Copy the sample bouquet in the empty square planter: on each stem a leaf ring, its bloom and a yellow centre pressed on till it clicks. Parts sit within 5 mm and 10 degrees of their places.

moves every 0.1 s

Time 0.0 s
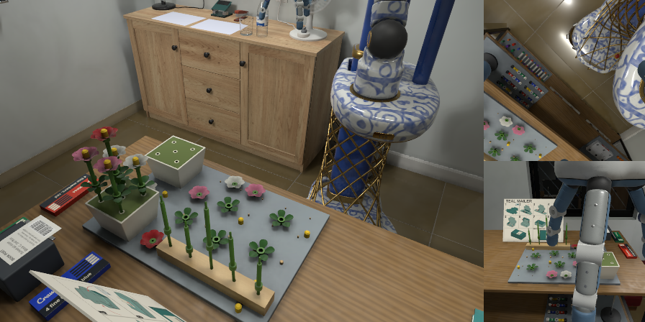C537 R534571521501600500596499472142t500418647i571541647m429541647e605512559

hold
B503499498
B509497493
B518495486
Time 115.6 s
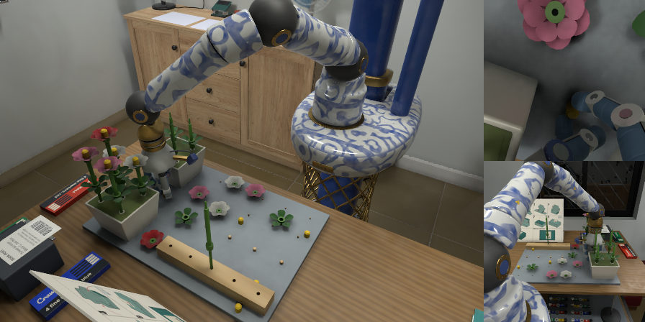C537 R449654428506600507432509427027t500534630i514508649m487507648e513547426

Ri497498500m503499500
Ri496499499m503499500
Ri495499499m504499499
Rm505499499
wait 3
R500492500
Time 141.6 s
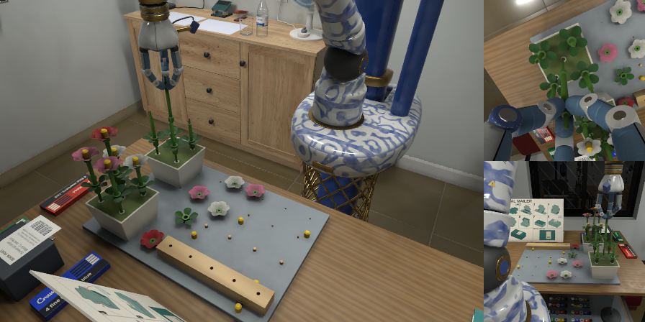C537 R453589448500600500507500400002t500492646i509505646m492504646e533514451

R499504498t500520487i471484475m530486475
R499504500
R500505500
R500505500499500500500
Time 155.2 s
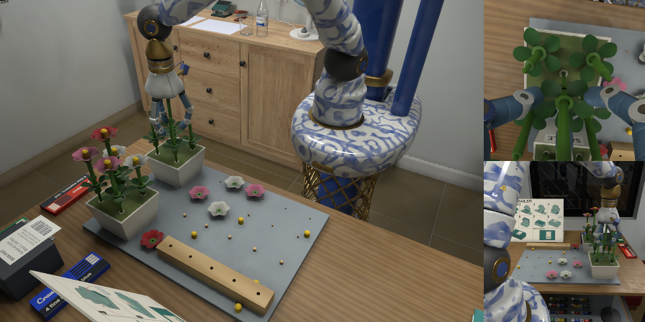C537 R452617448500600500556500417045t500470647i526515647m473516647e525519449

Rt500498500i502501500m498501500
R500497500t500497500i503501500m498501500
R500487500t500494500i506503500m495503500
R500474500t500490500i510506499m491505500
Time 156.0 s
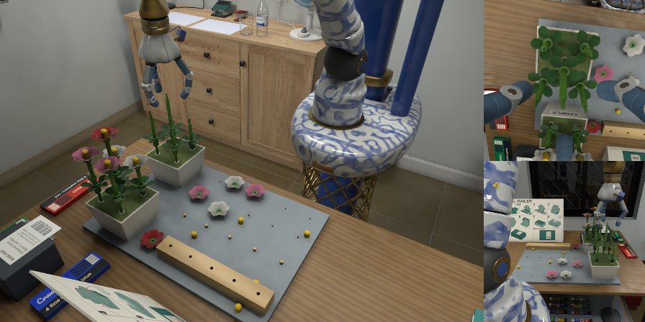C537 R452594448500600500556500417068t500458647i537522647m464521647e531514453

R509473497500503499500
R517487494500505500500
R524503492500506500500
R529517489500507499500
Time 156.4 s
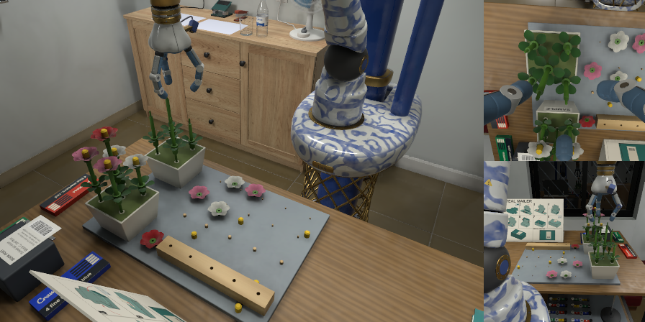C537 R461591445500600500549500413068t500458647i537521647m464521647e538510455

R533526486500509499500
R536530483500510500500
R534532478500511500500
R529533473500511500500
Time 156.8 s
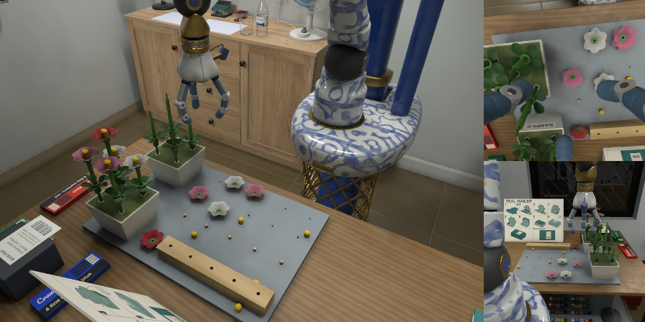C537 R476605436500600500535500406068t500458647i537521647m464521647e546508456

R522534468500511499500
R517533465500511499500
R511532463500510500500
R507531464499509500500e496515469
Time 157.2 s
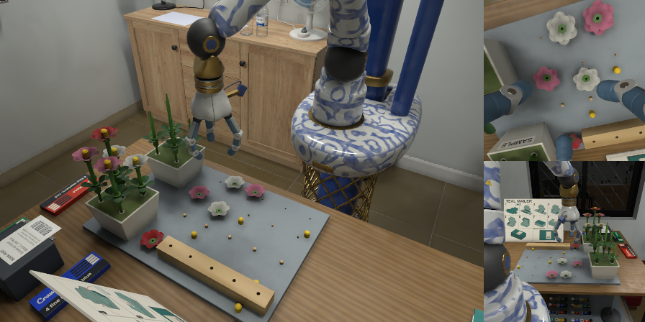C537 R482619421500600501519501402068t500458647i537521647m464521647e546511446

R506532467499508500500
R504535472499507500500
R502540481499505500500
R501542490
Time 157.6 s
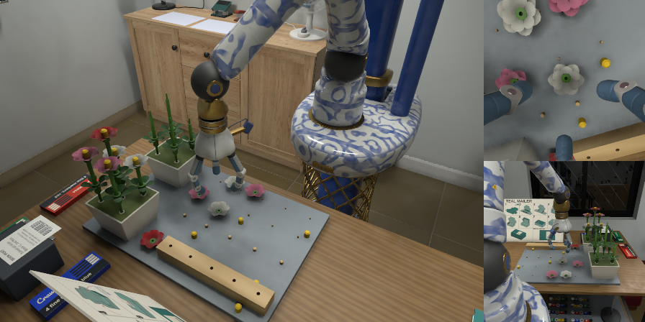C537 R484636410501600501510501400068t500458647i537521647m464521647e542520433

R500535497
R500526500
R500514500
hold
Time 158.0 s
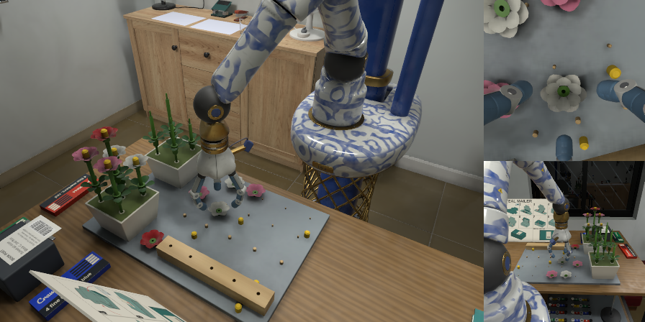C537 R484646410501600500510500400068t500458647i537521647m464521647e537525429

hold
hold
R499504501500501500500t500503500i498498500m503499500
R500510501t500505500i496497500m505498500
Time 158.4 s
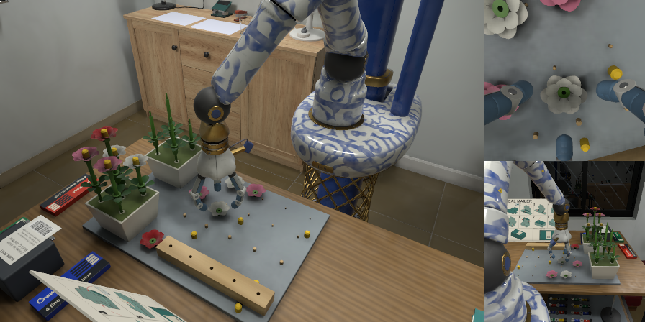C537 R484647410501600500509500400066t500459647i536521647m465521647e537525429

R500513500t500505500i496497500m505497500
R500514500500501500500t500505500i495498500m504497500
R500512500t500505500i495498500m505497500
R500509500t500505500i495498500m505497500
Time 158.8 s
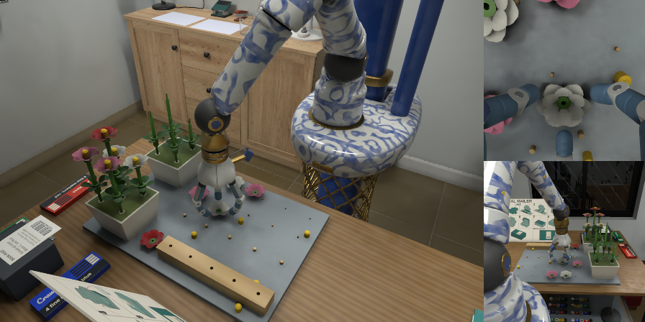C537 R484653410501600500508500400053t500466647i530518647m470517647e534528427

R500505501t500505500i495497500m505497500
Rt500505500i495497500m505497500
Rt500505500i495497500m505497500
Rt500501500i495497500m501500500
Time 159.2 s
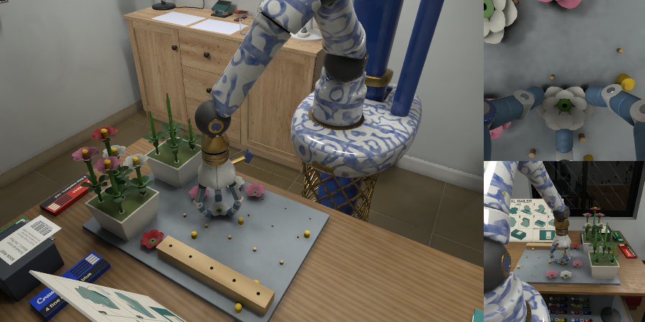C537 R484654410501600500508500400044t500470647i526515647m474515647e533529426

Rt500503498i496497498m505497498
Rt500504498i496497498
hold
hold
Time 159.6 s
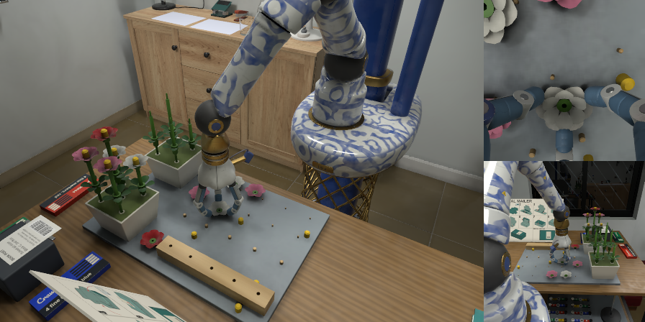C537 R484654410501600500508500400043t500470646i526515647m475515647e533529426

R500488500i496498499
R500474500t500503500i497499499m503498499e513487506
R500462501e518482511
R498454502e519480516
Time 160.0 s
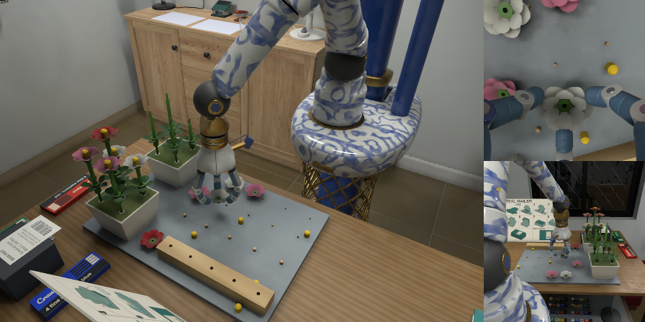C537 R484641410500600500508500400044t500470647i526515647m474515647e538524429

R495452508500499500500t500502499i498499499m503498499
R492453515
R487457523501498500500
R484462529501497500500
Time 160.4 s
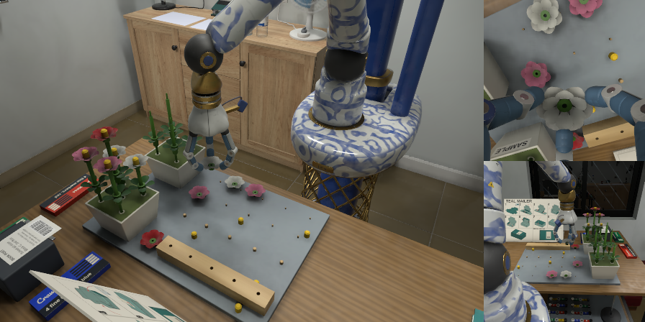C537 R479621418500600500511500401044t500470647i526515646m474515647e544515440

R481467534501496499500m502498499
R479471538501495499500
R479474538500495500500
R479474538500496500500
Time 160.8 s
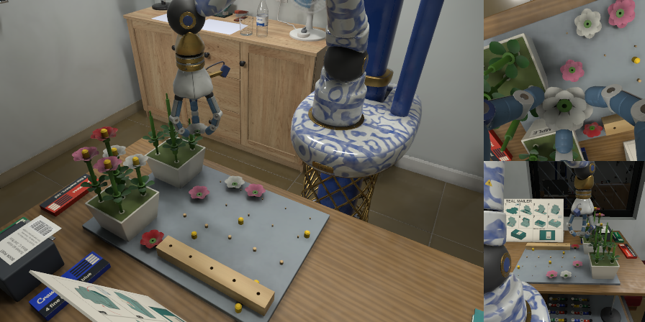C537 R471608434500600499518499402044t500470647i526515646m474515647e542511450

R480474539501496500500
R481476537501496500500
R484481529501497500500
R489487520501498500500
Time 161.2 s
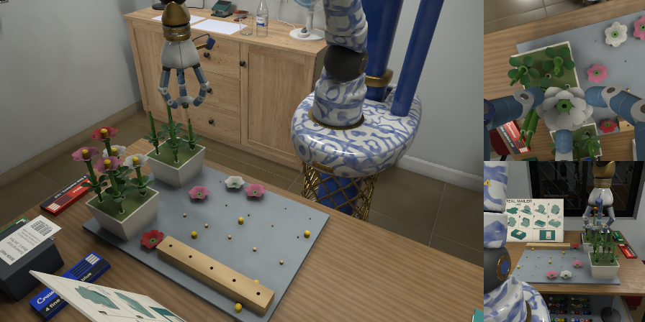C537 R463599449500600500523500403044t500470647i526515646m474515647e540510455

R495493510
R498498503500499500500
R500500500
Re501500496
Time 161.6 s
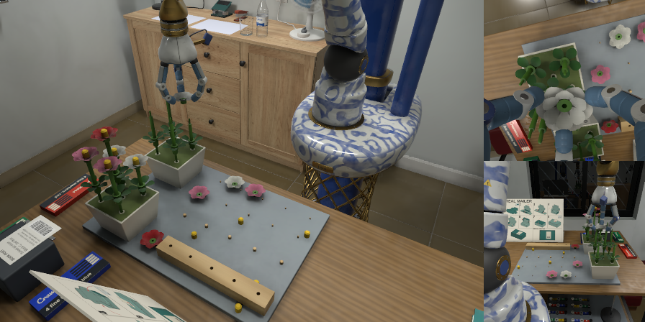C537 R462598450500600500524500403044t500470647i526515646m474515647e539510456

hold
hold
R502507502
R505514504
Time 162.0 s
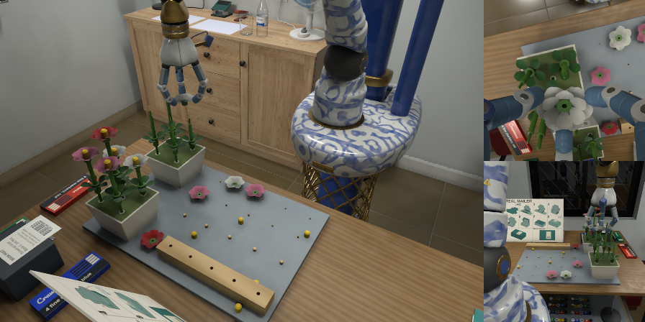C537 R463600451501600500524500403044t500470647i526515646m474515647e539510455

R505518505
R505520505
R503518503
R501514501
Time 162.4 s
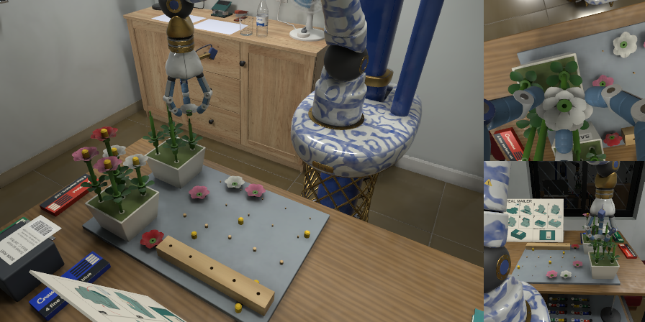C537 R465608453501600500524500403044t500470647i526515646m474515647e538511455

R500508500
hold
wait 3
R499501500
R499502499
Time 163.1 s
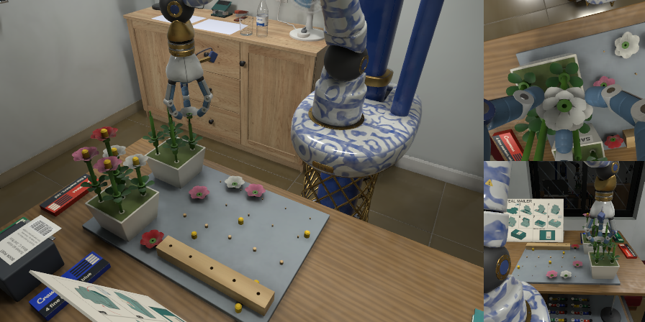C537 R464609452500600500524500403044t500470647i526515646m474515647e537511454

R499503498
R499503499
R499503500
R500503500
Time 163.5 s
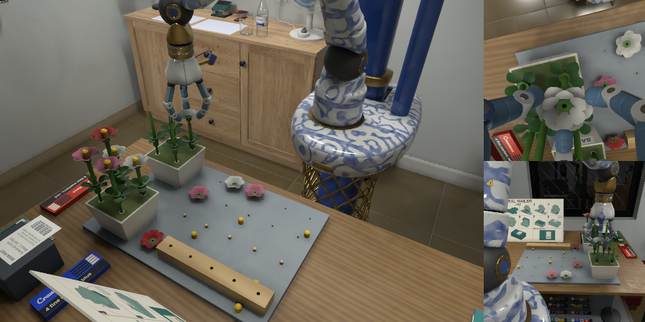C537 R464611452500600500524500403044t500470647i526515646m474515647e536512453

R501504500i499499500m503499500
R501504500
R501504500
R500504500
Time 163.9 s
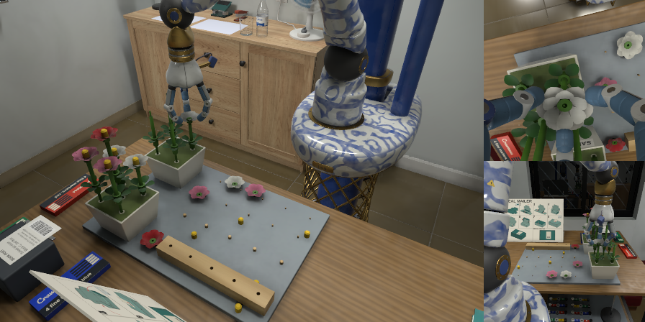C537 R464613452501600500524500403044t500470646i527515647m474515647e536512453

R500504500
R500503500
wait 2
Rt500501500
Ri499500500m501499500
Rt500499500i501500500m499500500
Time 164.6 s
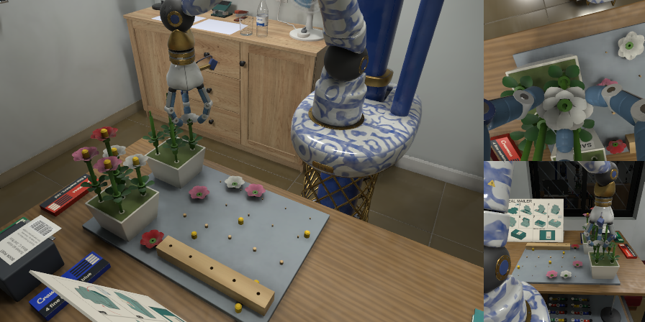C537 R464614452500600500524500403044t500470647i527515647m474515647e536512453

Rt500499500i501501500m499501500
Rt500498500i502501500m498501500
Rt500497500i503502500m497502500
R500499500t500497500m496502500
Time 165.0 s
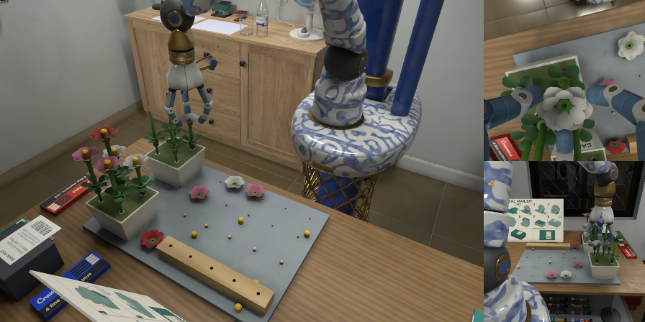C537 R464614452500600500524500403049t500468647i529516647m472516647e536512453

R500497500
R500489500m499500499
R501480499
R505477493
